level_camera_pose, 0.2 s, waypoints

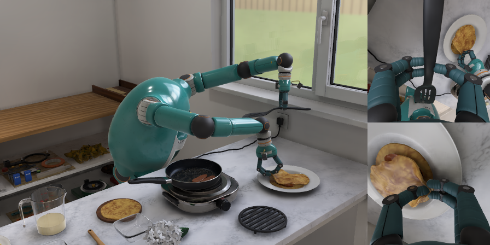R 358 846 1731, 20 98 -4, -96 21 21, 0, tips 0 -7 130, 12 5 132, -12 5 131. L 458 624 1969, -1 99 -15, -12 -15 -98, 13, tips 0 16 129, 12 -14 130, -12 -13 130. Base. Camera 1662, -1 32 95, 100 3 0
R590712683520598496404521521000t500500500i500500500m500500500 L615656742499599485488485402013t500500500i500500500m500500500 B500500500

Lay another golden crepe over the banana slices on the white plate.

Rt500507496i500494497m500495497 L615656742499599485488485402000t500485491i500512494m500512494
